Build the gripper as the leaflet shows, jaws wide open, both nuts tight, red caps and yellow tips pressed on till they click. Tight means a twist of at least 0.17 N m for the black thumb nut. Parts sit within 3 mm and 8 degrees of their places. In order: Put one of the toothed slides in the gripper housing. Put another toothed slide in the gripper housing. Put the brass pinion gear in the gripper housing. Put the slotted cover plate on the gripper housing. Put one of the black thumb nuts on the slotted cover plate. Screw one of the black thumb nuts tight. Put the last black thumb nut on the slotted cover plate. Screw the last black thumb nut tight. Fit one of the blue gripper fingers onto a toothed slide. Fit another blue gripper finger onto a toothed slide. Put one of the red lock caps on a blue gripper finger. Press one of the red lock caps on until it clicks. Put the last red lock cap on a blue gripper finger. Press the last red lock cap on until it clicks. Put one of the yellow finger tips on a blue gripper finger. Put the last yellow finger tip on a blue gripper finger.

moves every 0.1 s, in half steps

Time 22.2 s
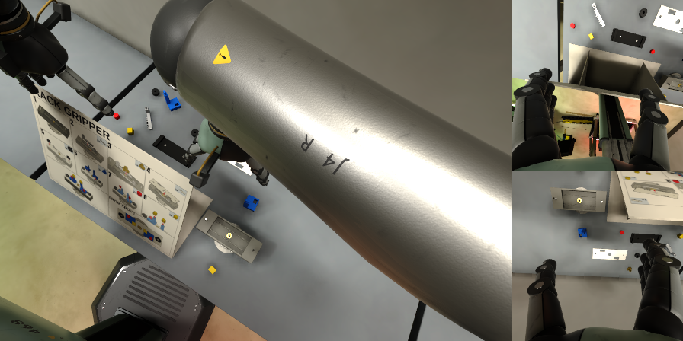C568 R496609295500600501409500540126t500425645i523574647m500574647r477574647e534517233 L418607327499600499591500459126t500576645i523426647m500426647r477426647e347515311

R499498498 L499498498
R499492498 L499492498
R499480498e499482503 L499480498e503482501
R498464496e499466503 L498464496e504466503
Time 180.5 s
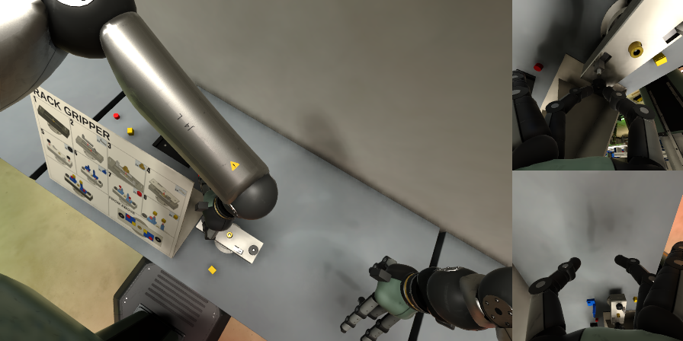C568 R576641238500600500447500415052t500465645i523603629m500534647r477603629e578549169 L483656276466594500501500400013t500517644i523400631m500486645r477401632e457545308

L497500490500598500500t500496499i500503503m500506498r500506504
L496500491500596500500i500502501m500507498r500506505
L495502494500580500500t500496499i500501500m500508497r500506504
L494502495500562500500t500496499i500502502m500509497r500507504
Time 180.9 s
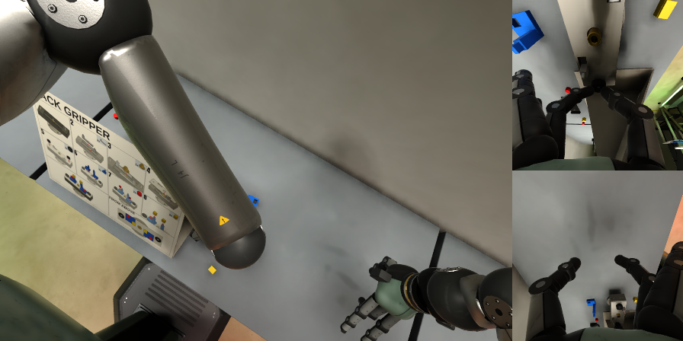C568 R576641238500600500447500415052t500465645i523603629m500534647r477603629e578549169 L483656275475594524431500428008t500513643i523405636m500488645r477407637e464538298

L494502495500534500500t500496499i500507504m500510496r500504503
L495500496500512500500t500496499i500507504m500511496r500506503
Lt500495498i500506504m500513495r500506503
Lt500494498i500507504m500514494
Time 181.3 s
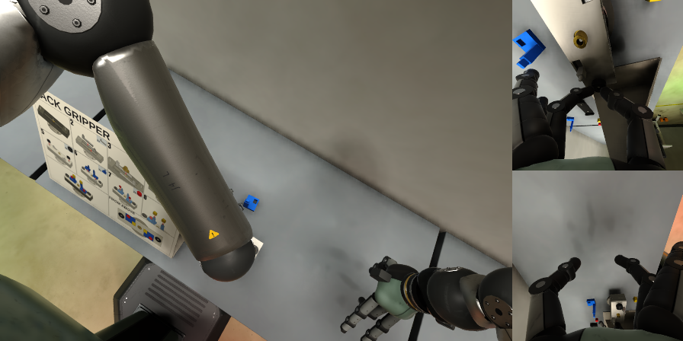C568 R576641238500600500447500415052t500465645i523603629m500534647r477603629e578549169 L483656275479594528420500440007t500513643i523412640m500488645r477415641e465536296

Lr500504502
L496498498t500497499i500499499m500509496r500497499
L496494498498494501500t500503501i500487492m500501500r500487492
L497492500498474501500t500507502i500484489m500495501r500486491
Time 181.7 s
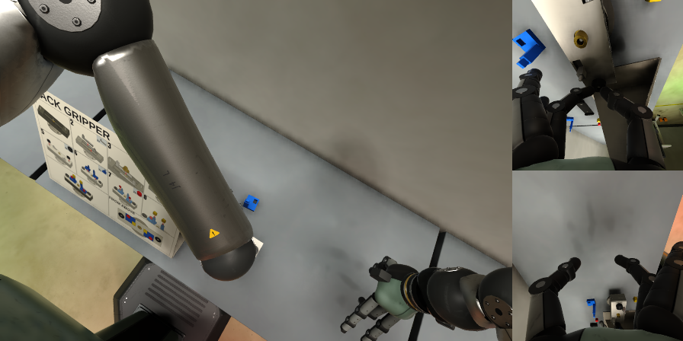C568 R576641238500600500447500415052t500465645i523603629m500534647r477603629e578549169 L483656275479594527421500439007t500513643i523415642m500488645r477415642e464536296

L497494500500448500500i500486490m500494501r500487491
L498496504499420498500i500491493m500494501r500491493
L500498507499402498500m500497501r500494495
L499502508500394500500
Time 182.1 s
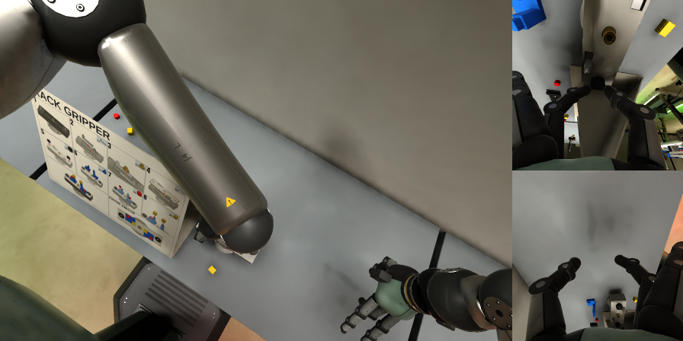C568 R576641238500600500447500415052t500465645i523603629m500534647r477603629e578549169 L483655275469594515456500410019t500519645i523398630m500482646r477400631e460541304

L498504507500396500500
L495506506500412500500
L494506505499434498500
L494504499499464498500
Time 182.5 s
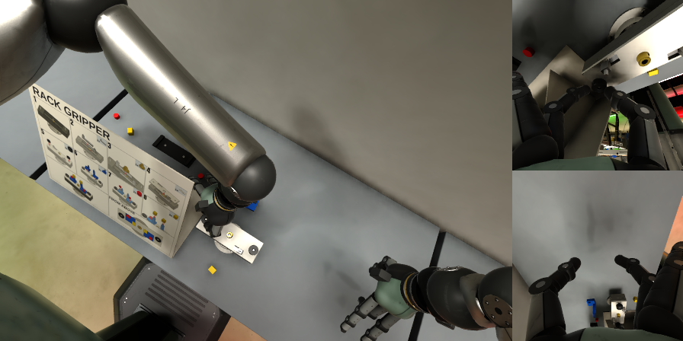C568 R576641238500600500447500415052t500465645i523603629m500534647r477603629e578549169 L482656276467594489530499405020t500519645i523397629m500481647r477398629e451549315

hold
hold
hold
hold
